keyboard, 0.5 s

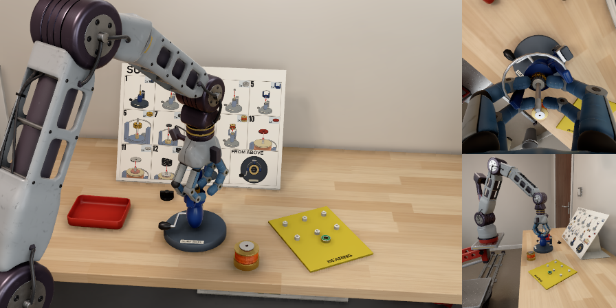R -56 838 1278, -1 100 0, 67 0 74, 20, tips 19 -19 131, 18 18 131, -18 13 130, -18 -13 130. Camera 952, 1 50 87, 100 -1 0

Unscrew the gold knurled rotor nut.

> d2 w18 q61 x17 thumb 0 6 -3 index 0 -8 -4 middle 0 -7 -3 ring 0 7 -3
